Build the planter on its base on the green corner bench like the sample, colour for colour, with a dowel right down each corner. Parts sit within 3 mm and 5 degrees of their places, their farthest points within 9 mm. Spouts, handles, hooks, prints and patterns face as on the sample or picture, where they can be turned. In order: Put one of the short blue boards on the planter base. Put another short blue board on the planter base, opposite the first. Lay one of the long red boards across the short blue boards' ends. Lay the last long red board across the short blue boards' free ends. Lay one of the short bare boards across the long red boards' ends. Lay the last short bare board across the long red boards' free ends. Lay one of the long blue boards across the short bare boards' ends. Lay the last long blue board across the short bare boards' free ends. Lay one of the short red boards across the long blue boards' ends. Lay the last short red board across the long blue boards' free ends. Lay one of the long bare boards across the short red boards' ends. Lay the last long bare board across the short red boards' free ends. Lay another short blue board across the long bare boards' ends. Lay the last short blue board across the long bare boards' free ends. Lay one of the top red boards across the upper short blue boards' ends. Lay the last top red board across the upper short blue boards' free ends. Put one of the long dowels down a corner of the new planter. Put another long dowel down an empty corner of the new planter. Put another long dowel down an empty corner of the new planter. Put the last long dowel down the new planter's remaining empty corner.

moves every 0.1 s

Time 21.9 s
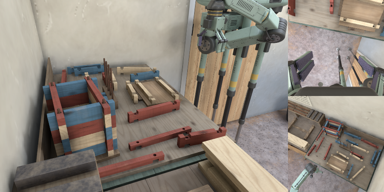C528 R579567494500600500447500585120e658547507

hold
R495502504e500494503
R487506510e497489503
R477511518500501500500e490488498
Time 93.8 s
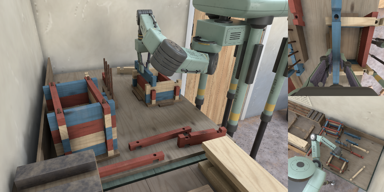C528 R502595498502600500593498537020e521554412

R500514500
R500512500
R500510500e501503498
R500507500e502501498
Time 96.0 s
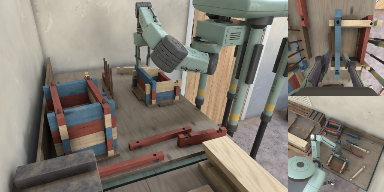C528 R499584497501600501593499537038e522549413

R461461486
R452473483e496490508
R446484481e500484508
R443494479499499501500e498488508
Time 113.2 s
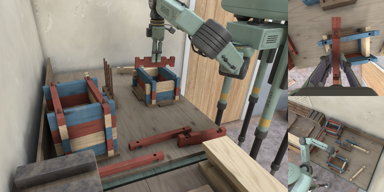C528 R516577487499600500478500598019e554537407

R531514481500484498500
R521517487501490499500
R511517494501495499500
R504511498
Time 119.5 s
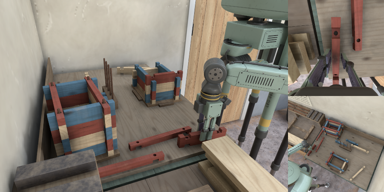C528 R558622403500600500472500596026e647569392

hold
hold
hold
hold
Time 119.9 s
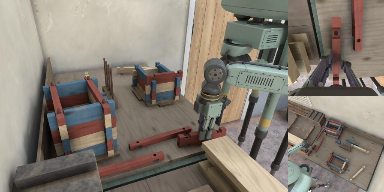C528 R558622403500600500472500596019e647569392

R500487500e498491501
R499474500e498482502
R499458502
R497450507
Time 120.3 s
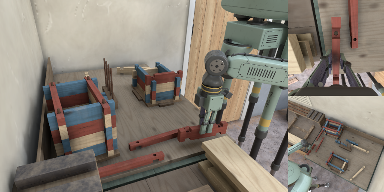C528 R557613404500600500472500596019e647564393

R494447516
R490451526500499499500e481466500
R486459535e476464500
R483465543500499500500e472464501
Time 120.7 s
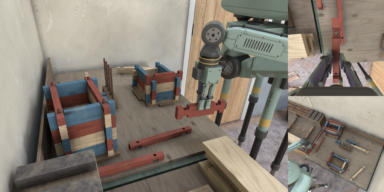C528 R554593413500600499471501596019e639550393

R481474548501499500500e467470499
R480480552501499500500e457482493
R479486553501499500500e448493488
R479490553501499500500e444493491
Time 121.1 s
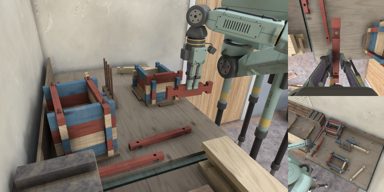C528 R546584433500600499469501595019e623542391

R479492555e440490496
R479494555501499500500e438490501
R479494554501498501500e432496504
R478494554e427500508
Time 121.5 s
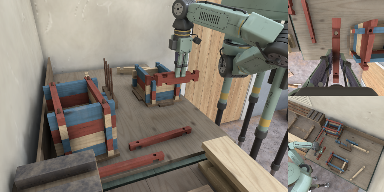C528 R537581455501600499468501595019e597537391

R478494554e426501515
R478495555500499500500e429498523
R479494554e433499529
R479494553501499501500e437502533
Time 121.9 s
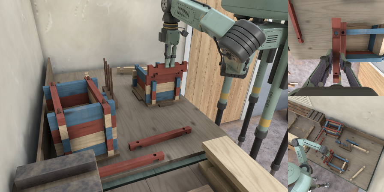C528 R528578477501600499466501594019e568537399

R479494554501499501500e442501537
R479495554501499500500e447501541
R478495554501499500500e451502545
R478497554e458500547
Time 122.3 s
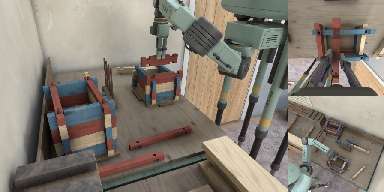C528 R520576497501600499465501594019e545537416

R478501554501499501500e460507549
R479505553e465508549
R481512546500499501500
R484517538
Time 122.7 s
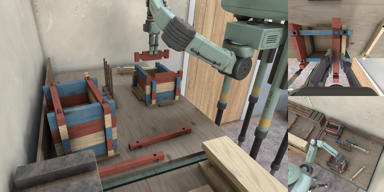C528 R511578521501600499464501593019e530539436

R489520525501499501500
R494519512
R497512503
R499505500
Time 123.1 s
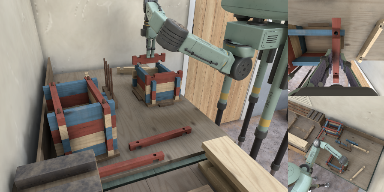C528 R508585528500600500463500593019e526541441

hold
hold
R500505499
R500510498499500500500
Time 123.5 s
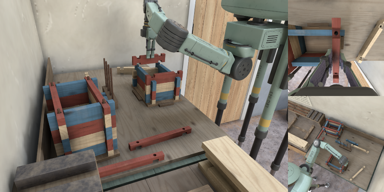C528 R508586528500600500463500593019e526542441

R500513499
R500513500
R500512500
R500511500
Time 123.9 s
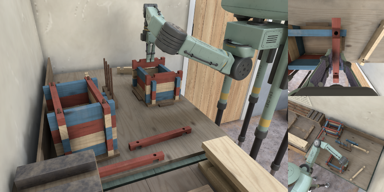C528 R508591527500600499463501593019e525544440

R500508500e500501498
R500506500e500500499
Re501498499
hold
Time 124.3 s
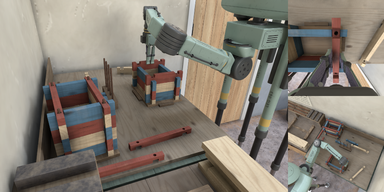C528 R508593527500600499463501593019e525545440

hold
R500502500500500500511
hold
R500501500
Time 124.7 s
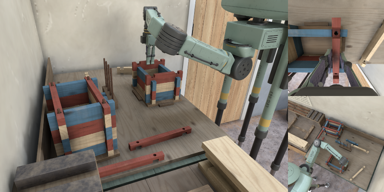C528 R508594527500600499463501593025e525545440

hold
hold
hold
R500494500500500500508
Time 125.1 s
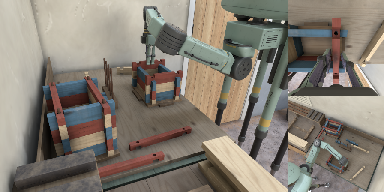C528 R508593527500600499463501593030e525544440

R500484500
R497479508500502500500
R490480523500504500500
R484487538500506500500
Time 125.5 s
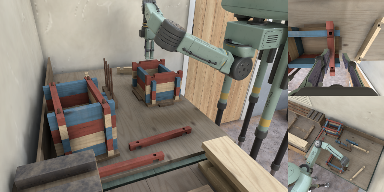C528 R505586533500600500467501594039e525542445

R481496547500508500500
R481504549500509500500e489505551
R480509549500510501500e492506551
R480512549500510501500e495508550
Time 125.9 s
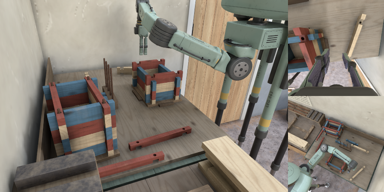C528 R497587553501600499479501598039e520544466

R481518547501510501500e496513548
R482526544501509501500e497517544
R484534537501509501500
R488539529501509501500
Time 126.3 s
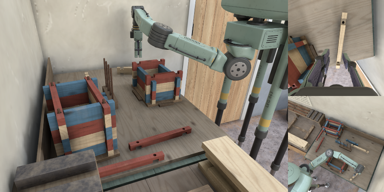C528 R490598570501600499492501600039e518550484

R492539518501508501500
R495534509500506501500
R497527504
R499517502e499505498
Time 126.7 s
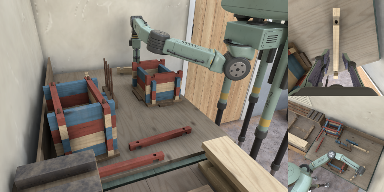C528 R488611574500600499499501600039e517559489

hold
hold
hold
hold
R500508499
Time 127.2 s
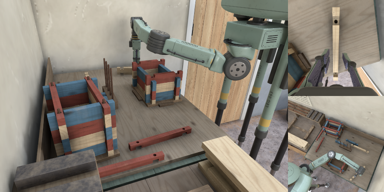C528 R488612574500600500499500600039e517558489

R501515499501501500500
R501521499
R500521499
R500517500
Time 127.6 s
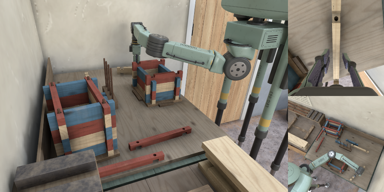C528 R488620573500600500500500600039e516562487

R500511500500500500471
R500506500
hold
hold
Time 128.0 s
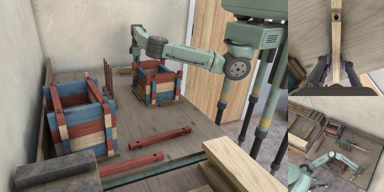C528 R488622573500600500500500600023e515564487

hold
R500500500
hold
hold
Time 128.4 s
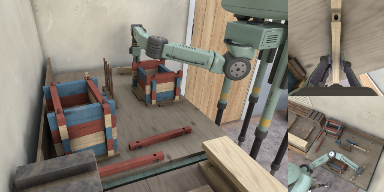C528 R488622573500600500500500600019e515564487

hold
R500488500
R501475500500502500500e503485501
R502460498500508500500e505477500
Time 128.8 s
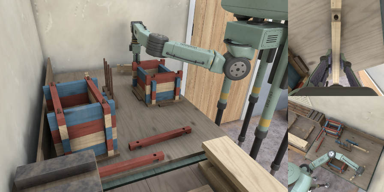C528 R488616573500600500502500600019e516562487

R503451496500514500500
R505446492500517500500
R508445489499519500500
R511448483499519500500e506476490
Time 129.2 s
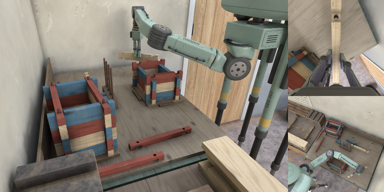C528 R491594570500600500527500596019e518552486

R515451478500519500500e506475482
R519457471500519500500e505478473
R524463465499520500500e504483467
R527472459499519499500e503488461
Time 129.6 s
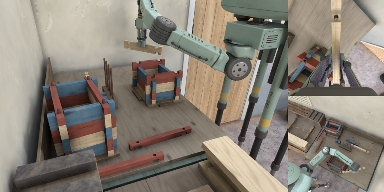C528 R500577557499600500553500585019e520543475

R529481457499519499500e503494456
R530489454499519499500e502501455
R531495454499519499500e503505454
R531500453499519499500e504508455
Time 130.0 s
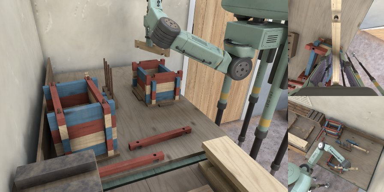C528 R512572539499600500573501568019e522542457

R532502453499519499500e506510455
R532503452500519499500e512506452
R531505454500518499500e517502453
R529508458499516499500e515506459
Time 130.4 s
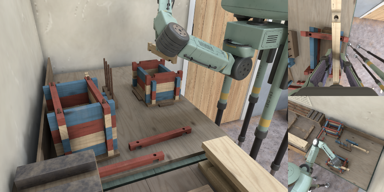C528 R525574520499600501589501546019e527545437

R524510465499513499500e515505465
R517512475499508498500e516499472
R511512485e512498481
R505508493500501499500e506500491
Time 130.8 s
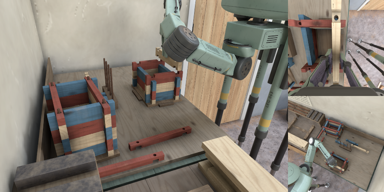C528 R532578510500600500593500537019e533545425

hold
hold
hold
R500505500
R500511499
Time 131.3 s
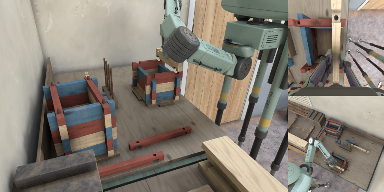C528 R532579510500600500593500536019e533546424

R500514499
R500514499
R500513500
R500511500
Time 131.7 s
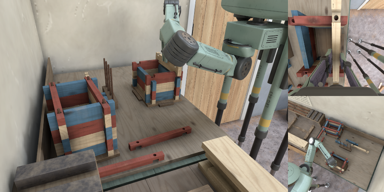C528 R532585510500600500593500537019e532549423

R500508500
R500506500
hold
hold
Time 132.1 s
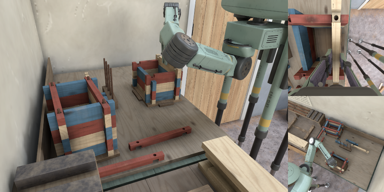C528 R532588510500600500593500537019e532550423

R499502500500500500510
hold
hold
hold
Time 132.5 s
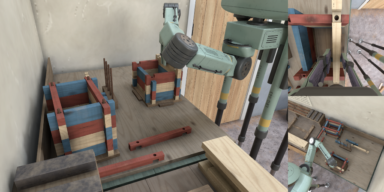C528 R531588510500600500593500537030e532551423

R501498500500500501508
R501488500
R497477500500500500500
R482472504
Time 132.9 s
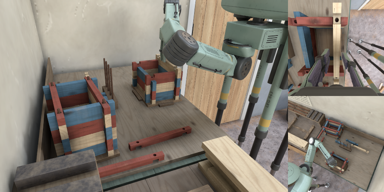C528 R531582510500600500593500537038e532549423

R465476509e495490515
R452485512e491494519
R447493513e489499520
R450502512e489503519
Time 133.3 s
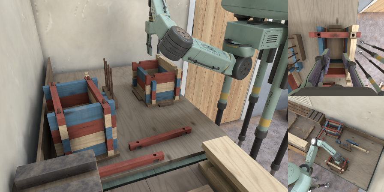C528 R511576515501600500593499537038e529546431

R458509510
R471513507
R483515504
R494510501
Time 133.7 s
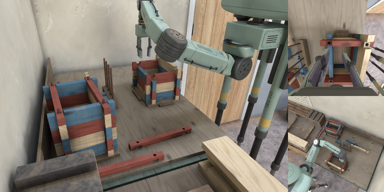C528 R501581517500600500593500537038e525549435

hold
R500500500
hold
B501500500
B510500500
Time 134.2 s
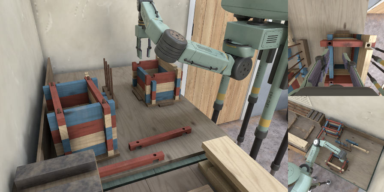C528 R500582517500600500593500536038e525550435

B525499500
B540499500
R497503499 B546499501
B542500501
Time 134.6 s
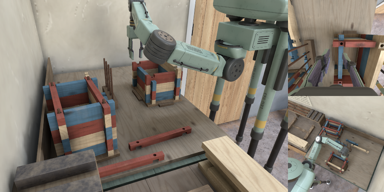C528 R488582512500600500593500537038e512550430

B526500500
hold
hold
hold
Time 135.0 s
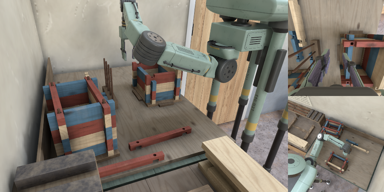C528 R481582510500600500593500537038e506550428

hold
hold
hold
hold
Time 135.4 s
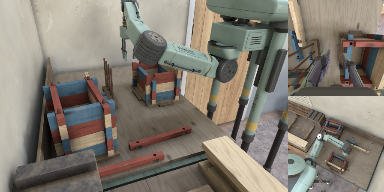C528 R482582510500600500593500537038e506550428

R489505502
R476510503
R461515506e492506514
R452519507e494498517
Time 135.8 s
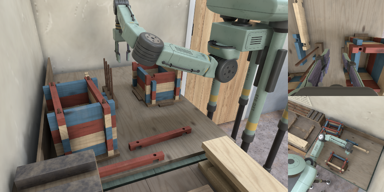C528 R470586511500600500593500537038e504552431

R446521508e493498522
R446521507e490505525
R445522508e488511529
R445523508e488513533
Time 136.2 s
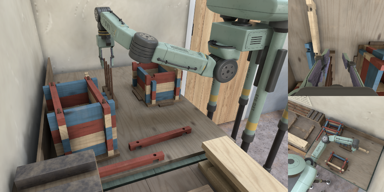C528 R448595514501600500593499537038e500553441

R446524508e489516536
R447525508e490515541
R453526507
R461525506
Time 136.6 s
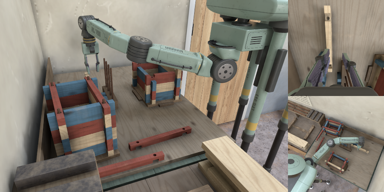C528 R428605517501600500593499537038e496560458

R473523504
R483519503
R493511501
hold
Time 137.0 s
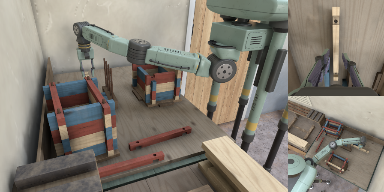C528 R422612518500600500593500537038e495564467

hold
hold
R499507500
R500514500
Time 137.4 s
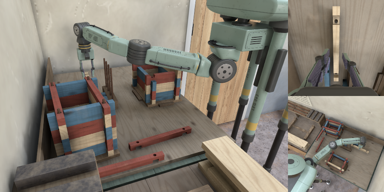C528 R422613518500600500593500537038e495565466

R500520500
R500521500
R500517500
R500511500500500500472
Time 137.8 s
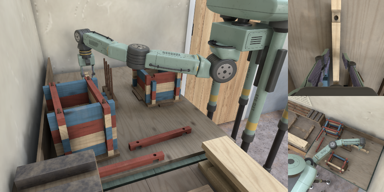C528 R422621518500600500593500537038e494569464

R500505500
R500502500
R500501500
hold
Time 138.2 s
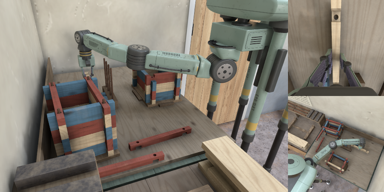C528 R422622518500600500593500537020e494570464

hold
R500488500e500490504
R500475500
R500457500
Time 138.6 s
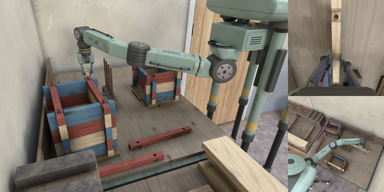C528 R422616518500600500593500537019e495567465

R501448500
R503442500
R506442499
R511442498e509469509
